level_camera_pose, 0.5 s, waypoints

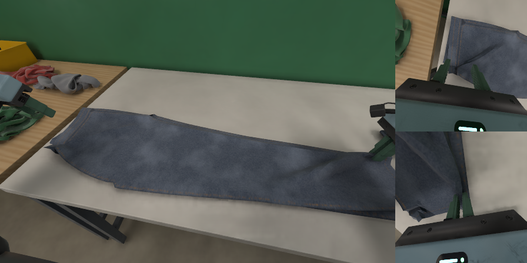R 512 372 276, 0 100 -1, 18 1 98, 8. L -418 262 338, 7 91 41, 98 1 -18, 50. Base. Head 10 45. Camera 1224, 0 71 71, 100 0 0
R628593319500600499518501598008 L396565335507591541598501482050 B500500500 E500500

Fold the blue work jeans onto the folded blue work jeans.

R628594319500600499519501598045
